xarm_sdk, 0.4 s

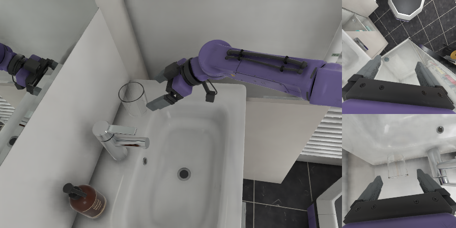R 558 -696 926, 60 -56 -57, 68 73 0, 94. L 502 -15 1110, 0 0 -100, 0 100 0, 94. Camera 704 -252 1441, -21 -55 -81, -83 54 -15
right.set_servo_cartesian([557.8, -696.0, 926.3, 179.7, 55.0, 137.1])
right.set_gripper_position(850)
left.set_servo_cartesian([502.2, -14.7, 1109.8, 180.0, 0.0, -179.9])
left.set_gripper_position(850)

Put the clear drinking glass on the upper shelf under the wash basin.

right.set_servo_cartesian([565.7, -707.8, 915.9, 179.8, 55.1, 137.1])
left.set_servo_cartesian([502.1, -14.5, 1109.8, 180.0, 0.0, -179.9])
